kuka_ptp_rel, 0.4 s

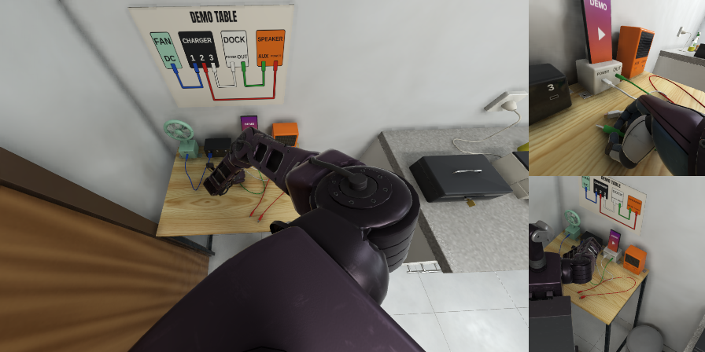R joints 61 15 -129 60 -132 76 18, 502 -232 848, 51 -17 -85, -31 -95 0, 0, tips 15 28 90, 16 45 91, 5 37 56, -8 34 50, -18 33 45. Torso joints 856. Base. Head -42 60. Camera 100 -47 1559, 37 -33 -87, -67 -74 0

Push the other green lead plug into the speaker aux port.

PTP_REL {A1 3.16, A2 3.22, A3 0.51, A4 7.01, A5 0.45, A6 1.81, A7 1.38}
GRIP(0.6)
SET_middle({middle_x 0.1, middle_y 1.1, middle_z -3.0})
SET_ring({ring_x 0.1, ring_y 0.9, ring_z -1.7})
SET_little({little_x -0.4, little_y 1.2, little_z -1.2})
